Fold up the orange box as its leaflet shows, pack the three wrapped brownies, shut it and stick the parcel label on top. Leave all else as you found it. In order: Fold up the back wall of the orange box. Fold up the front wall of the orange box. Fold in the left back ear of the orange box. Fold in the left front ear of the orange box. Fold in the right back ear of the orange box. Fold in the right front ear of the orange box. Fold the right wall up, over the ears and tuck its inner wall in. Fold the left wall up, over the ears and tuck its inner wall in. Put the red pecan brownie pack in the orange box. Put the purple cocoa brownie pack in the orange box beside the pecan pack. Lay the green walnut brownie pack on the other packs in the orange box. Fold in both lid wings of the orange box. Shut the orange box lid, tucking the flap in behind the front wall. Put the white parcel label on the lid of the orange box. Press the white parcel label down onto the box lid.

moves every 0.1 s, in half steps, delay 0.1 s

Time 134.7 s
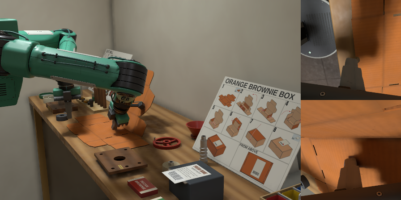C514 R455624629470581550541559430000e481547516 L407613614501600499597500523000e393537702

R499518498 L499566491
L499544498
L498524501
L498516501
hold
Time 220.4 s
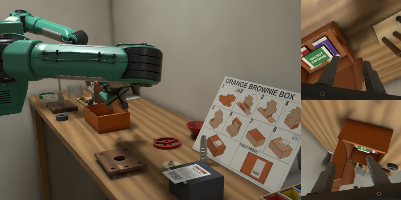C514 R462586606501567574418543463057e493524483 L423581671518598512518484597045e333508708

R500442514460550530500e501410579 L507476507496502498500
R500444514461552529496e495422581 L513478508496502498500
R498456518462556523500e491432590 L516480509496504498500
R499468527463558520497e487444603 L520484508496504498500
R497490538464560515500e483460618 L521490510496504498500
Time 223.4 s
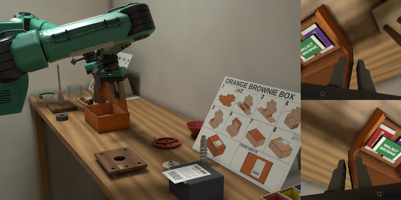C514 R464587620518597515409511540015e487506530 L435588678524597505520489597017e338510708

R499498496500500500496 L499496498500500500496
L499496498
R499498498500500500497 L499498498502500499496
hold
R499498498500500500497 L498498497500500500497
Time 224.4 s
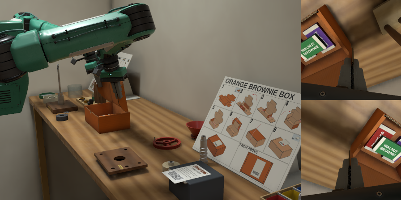C514 R464587620518597516409511540002e487506530 L435588678524597504521491597002e338510708

R496498498500506500500 L498498497503494501500
R493498497500512500500 L498498494502488499500
R492498498501518502500 L499498491502482499500
R490498500502522503500 L498498489500478500500
R489498502504526502500 L498498487499476498500
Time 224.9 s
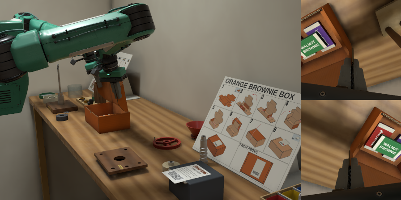C514 R463587621519597515413509548003e487506531 L434588677524597505511492599002e338510708

R489500502504526502500 L498500487499474498500
R491500504504528502500 L498500487499472498500
R491498504504528502500 L498498487499472498500
R491498504504528502500e492496517 L501498487498474497500
R491498504504528502500 L501498487496474498500e519494497
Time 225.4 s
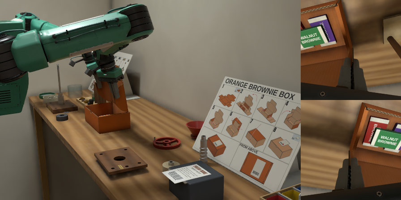C514 R460587622521597514426506567003e486506534 L434588674524597508489495599002e340510708

R492498506503528505500 L501498487496472498500
R492498506505528504500 L501498487498472497500
R492498506505530504500 L503498486498472497500
R492498506505528504500 L503498486498474497500
R493498504504526502500 L504498488498476497500
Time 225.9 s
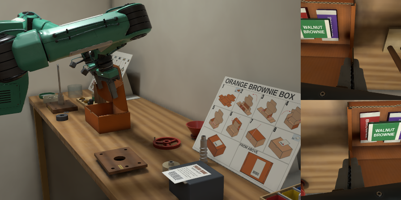C514 R458588625523597512447502585003e484506539 L435588671523597510464499593002e344510708

R493498504504522502500 L502498489499478496500
R489504498507512493500 L494504492504488488500
R484510491512502482500 L486512493511498478500
R478516486514498474500 L480518492515502473500e466520506
R478518486514498471500 L477520491517502472500e473522504
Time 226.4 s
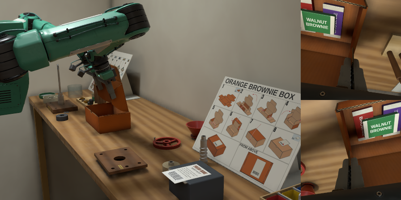C514 R456589625533593516457500590003e482505543 L434590669533593516454501589002e340512709

R481520486516498470500 L481522493519500470500
R483520490515498473500 L484524494517500472500
R486518490513498477500e482504531 L487524495513500477500e479546505
R489512491512498482500e485504525 L489518495510500483500e483544504
R491506494e492504513 L493512497507500493500e492530503
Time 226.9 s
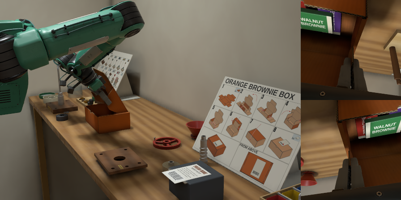C514 R452595623554580526455501589003e477504552 L430595667555579526456501590002e333522710

R495500496505500497500 L496506498e504512499
L497502499501498502500e504502499
hold
hold
L499498498500500500500
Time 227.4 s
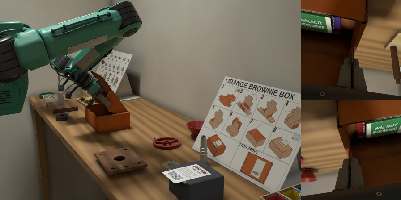C514 R452596623557577527455501589003e476504553 L430596667558577527456501590002e332524710

hold
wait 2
L498498497500500500500
hold
hold
L501498497
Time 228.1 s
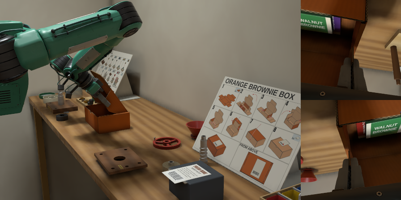C514 R452596623557577528455501589003e476504553 L429596667558577527457501590002e332524710

L501498497500500500522
hold
hold
hold
L498498497500500500505
L488484501500500507500
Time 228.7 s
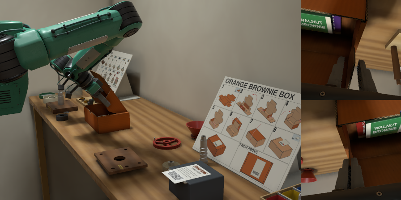C514 R452596623557577528455501589003e476504553 L430596667558577527457501590024e332524710

L472460505496506515505
L464452532494518526500
L463464571494532538509
L473478578495546535500
L480490567497554521506
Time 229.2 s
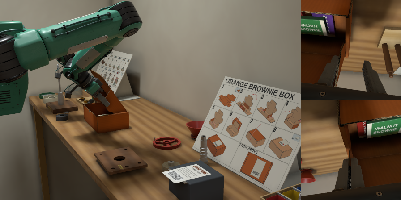C514 R450595625555578530453499588004e475504554 L424588674545588513474499597049e317520708

R520504472496506498506 L484498552503558505500
L485500535510560493500
R523506463496508498506 L482498527515560487500
L481498525519560482512
R526506463498510497506 L484498523523562480500
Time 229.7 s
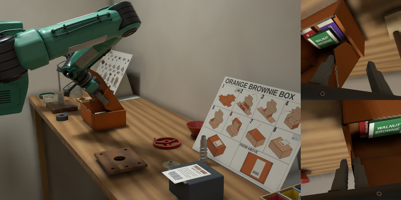C514 R448595627554578532451499587010e475504554 L424588677551585487525499597075e306524705

R526506468496510498506 L486496515523562477505
R526506468496510498506 L487496513524562474500
R507500486500504500497 L494494492521562471510
R499498496 L504498481519558468500
L504500485514544474500
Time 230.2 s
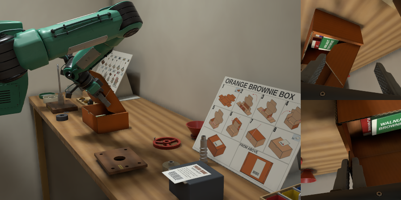C514 R452596622556578528455500589007e477504552 L423587677561573470566474571091e298528703

L503500491507522486500
hold
hold
L510506476505514487503
L524518457512528475500
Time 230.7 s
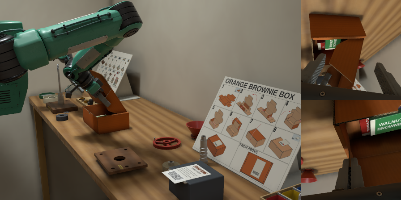C514 R452596623556578528455500589002e476504552 L424587675564568464572463559091e299528703

L543536439513532469500
L559548434513526472494
R501498497 L559550441508516483500
L550540456
L528520476
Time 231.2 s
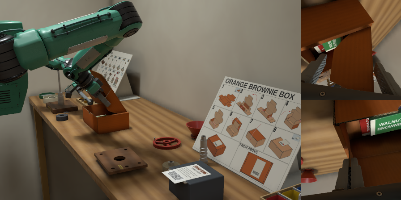C514 R452595623556578528455500589002e476504552 L435597662568557455573444539088e314529708

L508504490
hold
hold
hold
hold
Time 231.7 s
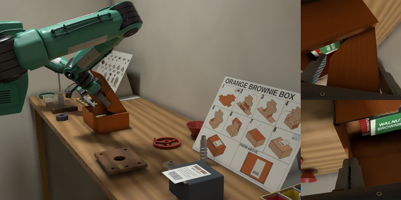C514 R452595623556578528455501589002e476504552 L438600660568557455573444539088e319530709

L501498494
hold
hold
hold
L501496497502500499477
hold
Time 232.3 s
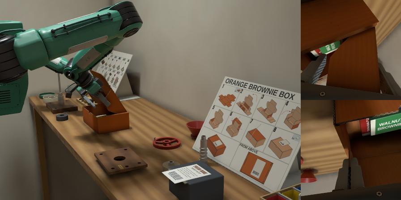C514 R452595623556578528455501589002e476504552 L439600660568557455573444539086e320530709

hold
L497500495
hold
L497500495498500501494
hold
hold
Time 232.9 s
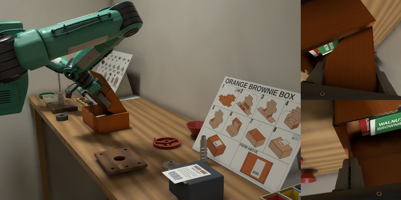C514 R452596623556578528455500589002e477504552 L439599660569557455572443539069e320530709

R498498497500500500522
hold
hold
hold
R498494494500500500504
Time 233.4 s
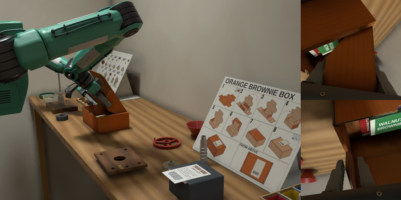C514 R452596622556578528455500589024e477504552 L439599660569557455572443539069e320530709

R488468479497496499500
R485442460493490500506
R511438430480476506500e523438419
R544450412467464512506e535438380
R552462426461454514500 L499500496
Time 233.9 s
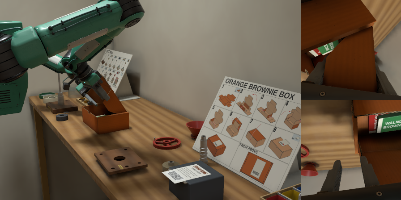C514 R454584610549584525441510580040e481493536 L439599660569557455572443539069e320530709

R538468453460446515504
R521472478461442514500
R513474491464442515505
R511476495468440517500
R513472498470438520505
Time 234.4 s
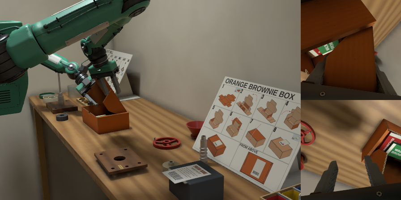C514 R460577604525596513408519536049e484488520 L439599659569557455573443539069e320530709

R513468513475436517500
R514462532478434515506 L499500498500500500500
R513458544483432514500
R510456554487432513504
R494464569491440511500
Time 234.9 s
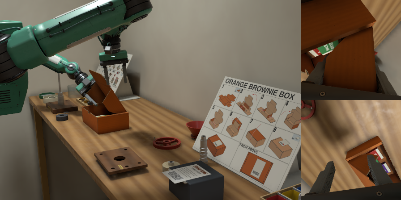C514 R463567612505600503403506475064e485493524 L439599660569557455573443539069e320530709

R473474586492454510500
R451490599496474505500
R436504594e456510602
R439518553502498499500
R451524506
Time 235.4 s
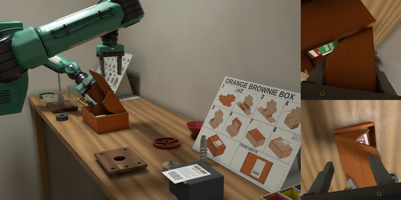C514 R451566635500600499411500454064e477496547 L438599660569557455573443539068e320530709

R464532479
R469540475
R476548482
R482556488
R491556494 L499498498
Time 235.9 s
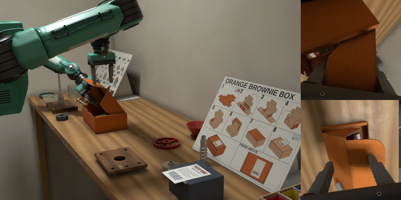C514 R444576631500600500411500455064e478500547 L439600659569557455572442538067e320530709

R501554497
R510550500
R516546502502500499490 L498496497499500503507
R518536505504500495500
R518526505507500488481
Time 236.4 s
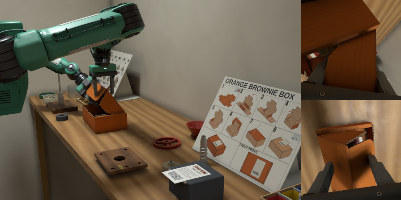C514 R447587632501600501411501455055e479506549 L439600660569557455572443538067e320530709

R516516506508500483500
R511514502509500482497
R508508502
R504506499503500493500
R503504498501500497500
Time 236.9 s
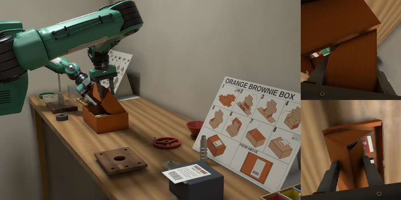C514 R449589634512599506412514455043e477503550 L439600660569557455573443539067e320530709

hold
L501496497500500500523
hold
hold
L498498497
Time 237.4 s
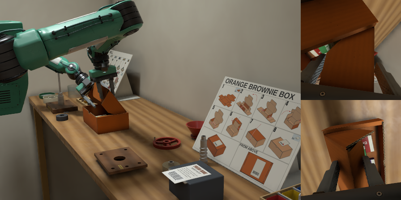C514 R449589634513599506412514455043e477503550 L439600660569557455573443539090e320530709

L494494499
L473478514
L448456530500500500504
L427438545501498502500
L422432556503498508488
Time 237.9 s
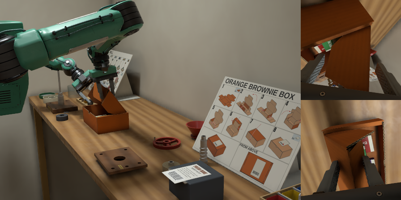C514 R450589634512599506412514455043e477503550 L430592666569558456573443539094e305530705

L441452562512494525500
R499502496502500499500e497494502 L468476570523486545477
R496508493507500488500 L487490577533480555500
R488516489511500478500 L492494578537476557487e565472521
R482522488516500470500 L494494577538474556500e577464525
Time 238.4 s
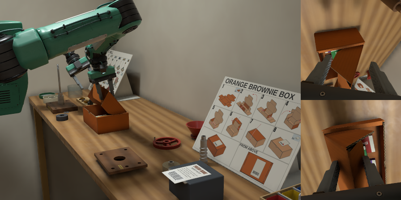C514 R449590633518598509413520456043e476502551 L420585683550583474584462538059e300528704

R479526487516500467500 L493492575540474552494e585460522
R482528488515500468500 L492490563535478544500
R483528490516500470500 L493490546527484533500
R484530491515500473500 L497494524517492518500
R484528491511500478505e484522533
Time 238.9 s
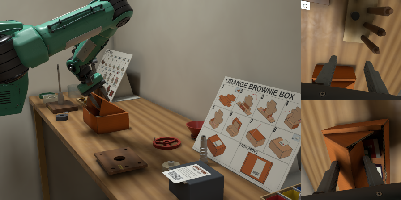C514 R445598631547585524424553462044e467497561 L419584699516598507587483546050e318519708

R486518490500500500500e507528507 L499498498
R486508490489500522510
R492502491484500533500
R489500491482498534514
R489498491481498537500
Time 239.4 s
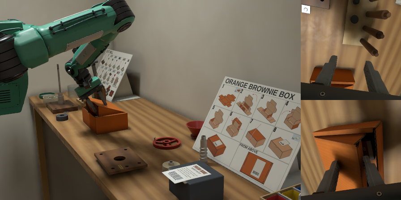C514 R442601629534592517418538458059e471502558 L419584699515599508587483546050e319519708

R488498493481500537500
R488504493483500536500
R490506492482500534500
R493510493484500533500
R493516493487500528500
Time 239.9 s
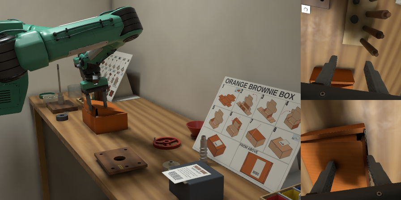C514 R439602628504600502411505455058e478511553 L419584699515598508587483546050e319519708

R494518495491500518500
R496518493
R497518495498500504500
R497516495
hold
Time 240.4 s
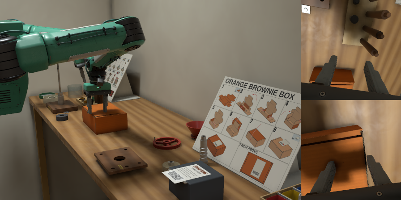C514 R438606628496600498411495455058e479517552 L419584699515598508587483546050e319519708

hold
hold
R503466491 L500500483486500497503
R510434479499500498497 L500502468472502495508
R525434444503500493497 L501502458460504491500
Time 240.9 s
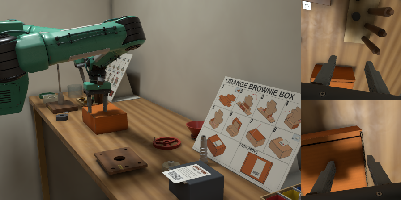C514 R439600626496600498411496455055e480513550 L419585697517599498587486547058e317520708

R538460407504500488500e530446419 L504502452454504490505
R551480383504500485500e533452403 L503502447450504490500
R555492378504502485500e528462402 L504500449452504489503
R556498380503502486500e524470399 L504498459460504491500
R557500381502500484496 L501498470470502491500
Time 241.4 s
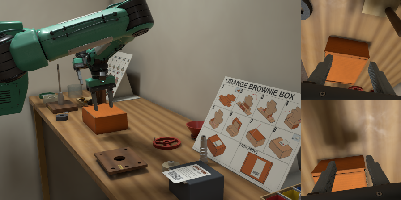C514 R452595599509600502411508455055e487501525 L420585685524588459588498548066e314523708

R560500382500500483500 L500498483482500495500
R560502382500502483500 L497498492494500499500
R565502381499502481500e502486390
R568506384498502479496e498490390
R572508389498500479500e497520381
